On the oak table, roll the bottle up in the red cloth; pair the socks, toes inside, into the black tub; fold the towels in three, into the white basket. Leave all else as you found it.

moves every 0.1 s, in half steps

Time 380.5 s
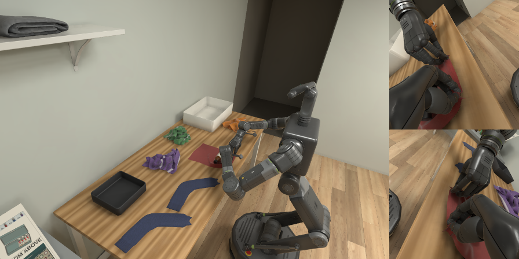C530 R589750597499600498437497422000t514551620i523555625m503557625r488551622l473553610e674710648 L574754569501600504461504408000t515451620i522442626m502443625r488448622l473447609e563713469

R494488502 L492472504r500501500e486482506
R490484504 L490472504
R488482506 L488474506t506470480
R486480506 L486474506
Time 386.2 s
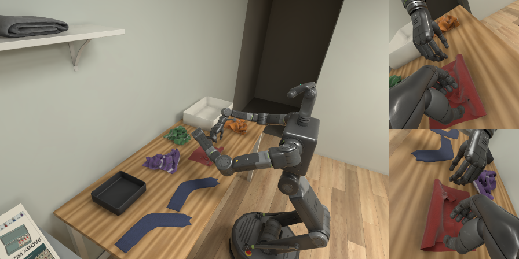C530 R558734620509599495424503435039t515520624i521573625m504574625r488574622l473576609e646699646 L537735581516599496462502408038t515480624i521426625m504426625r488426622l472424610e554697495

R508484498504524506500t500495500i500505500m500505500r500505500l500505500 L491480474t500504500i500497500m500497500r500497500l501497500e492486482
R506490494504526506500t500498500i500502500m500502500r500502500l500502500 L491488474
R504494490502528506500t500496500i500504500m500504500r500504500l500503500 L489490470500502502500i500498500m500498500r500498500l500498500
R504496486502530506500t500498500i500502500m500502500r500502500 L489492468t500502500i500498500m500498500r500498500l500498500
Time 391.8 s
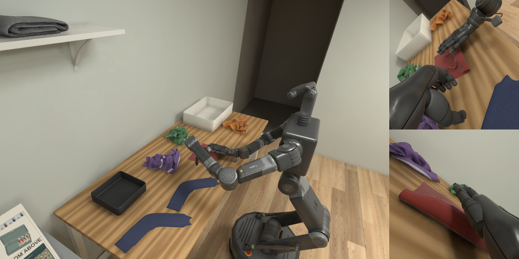C530 R555760596452584526427445540030t557604574i527643597m504653602r482645597l460621588e657728626 L520729545500600500459500409054t515488624i521419625m504418625r487418622l472416610e553693465

R504518498t497501501
R502514500
R502514500
R502512500t499500500
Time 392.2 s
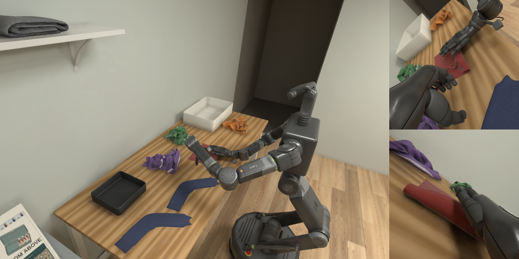C530 R555763596452584526427445540029t554604575i527643597m504653602r482645597l460621588e657729625 L520729545500600500459500409054t515488624i521419625m504418625r487418622l472416610e553693465

R502510500t502499500
R502508502t502499500
R502506500
hold
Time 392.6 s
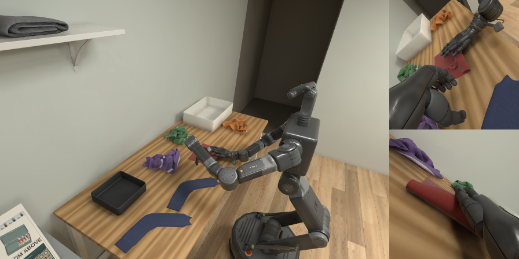C530 R555765596452584526427445540030t556604575i527643597m504653602r482645597l460621588e658730624 L520729545500600500459500409054t515488624i521419625m504418625r487418622l472416610e553693465

hold
R502498502
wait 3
R502498494504500502500
R502498486508500502500e488502492
R499500476512500502500
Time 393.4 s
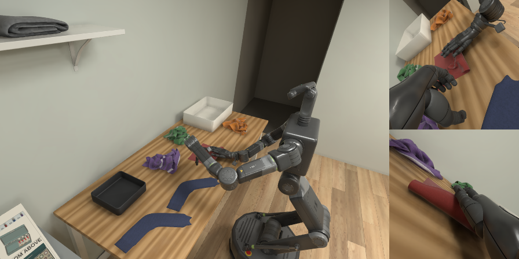C530 R555765595452583528427444539030t556604575i527643597m504653602r482645597l460621588e657730623 L520729545500600500459500409054t515488624i521419625m504418625r487418622l472416610e553693465

R499500476514500502500
R500502478512500502500
R502504484508500502500
R502504490504500502500
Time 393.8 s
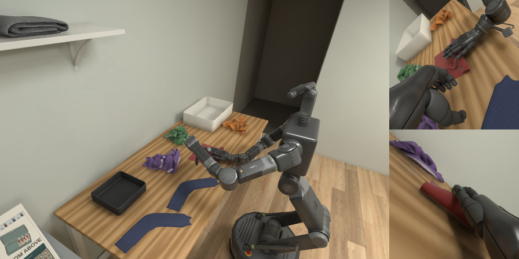C530 R554765591451580535428440535030t556604575i527643597m504653602r482645597l460621588e655732620 L520729545500600500459500409054t515488624i521419625m504418625r487418622l472416610e553693465

R502506498
R502506500 L502498502
R502508502
R502506500
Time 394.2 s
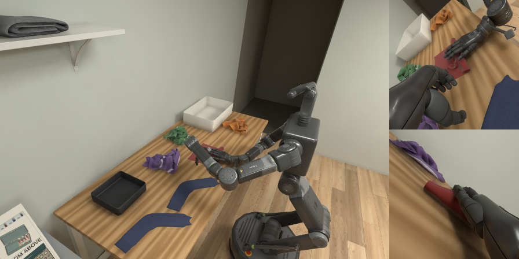C530 R554767591451579535428440534030t556604575i527643597m504653602r482645597l460621588e655732619 L520729545500600500459500409054t515488624i521419625m504418625r487418622l472416610e553694465

R502506500
R502502500
hold
hold
R502500500
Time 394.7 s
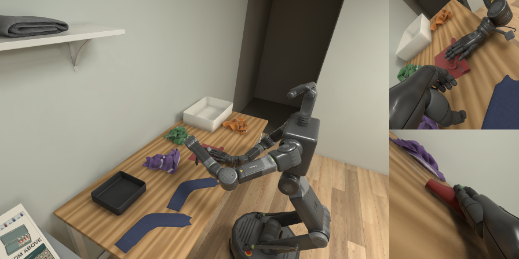C530 R554768591450579535428440534030t556604575i527643597m504653602r482645597l460621588e655732619 L520729545500600500459500409054t515488624i521419625m504418625r487418622l472416610e553694465

R504502500
hold
R506502500l500502497
R508502498l500502496
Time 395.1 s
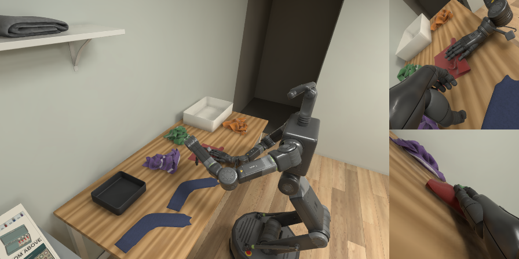C530 R555768591450579535428440534030t556604574i527643597m504653602r482645597l461621587e655733618 L520729545500600500459500409054t515488624i521419625m504418625r487418622l472416610e553694465

R512502496l500503496
R518502492t499500500l500501498
R522500490l499501497
R528498487l499501497
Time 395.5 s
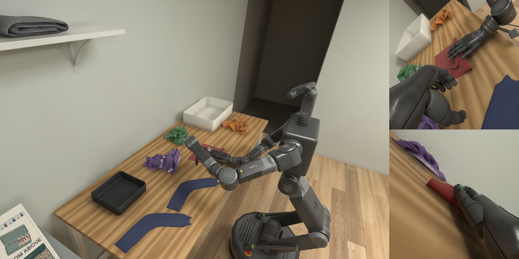C530 R558769589450579535428440534030t555604574i527643597m504653602r482645597l460622587e657733618 L520729545500600500459500409054t515488624i521419625m504418625r487418622l472416610e553694465

R530498487l499501496e512502502
R532498485t501500500l499502495
R534498483l500502497
R534498483l500500501
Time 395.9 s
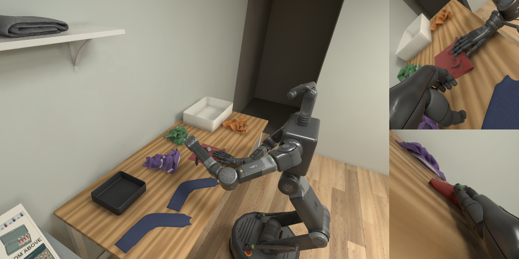C530 R564769586451579535428440534030t556604574i527643597m504653602r482645597l460624583e659734618 L520729545500600500459500409054t515488624i521419625m504418625r487418622l472416610e553693465

R534498483l501498503
R532498483l500499502
R530500485
R524498487
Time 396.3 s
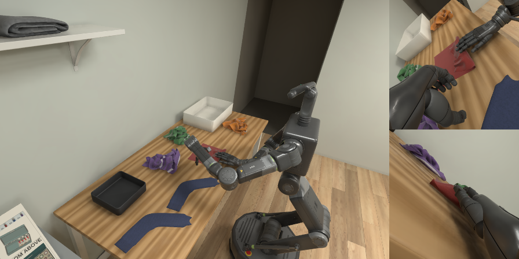C530 R569769583450579535428440534030t556604574i527644596m504653602r482645597l460623585e663736617 L520729545500600500459500409054t515488624i521419625m504418625r487418622l472416610e553693465

R520500492
R512498496l500500499
hold
Rl500499500
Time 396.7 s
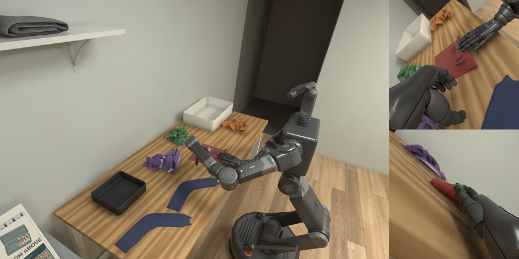C530 R571769582450579535428440534030t556604574i527643596m504653602r482645597l460623584e664736617 L520729545500600500459500409054t515488624i521419625m504418625r487418622l472416610e553693465

R502498500
Rl500500501e494496504
hold
R502498502
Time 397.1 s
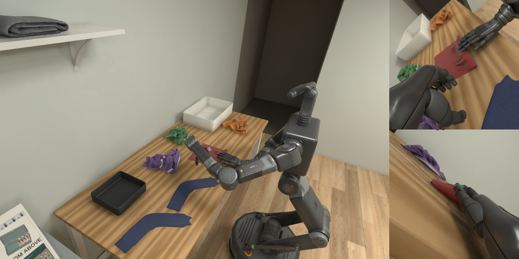C530 R571769581450579535428440534030t556604574i527643596m504653602r482645597l460623585e664736617 L520729545500600500459500409054t515488624i521419625m504418625r487418622l472416610e553693465

hold
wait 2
R500498502
R496500504
R492500506
